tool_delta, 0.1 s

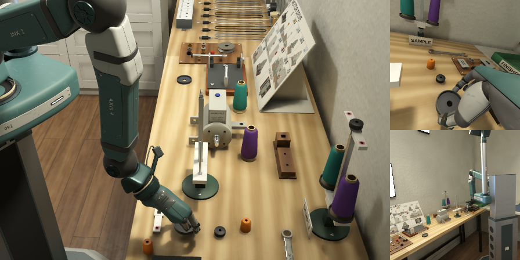R -21 811 705, 26 93 26, 71 0 -71, 37, tips 16 9 124, 16 77 125, 6 45 63. Base. Camera 848, 0 60 80, 100 0 0

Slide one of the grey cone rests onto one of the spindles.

R518499471500500499485t501513499i501488498m500500500 B500500500
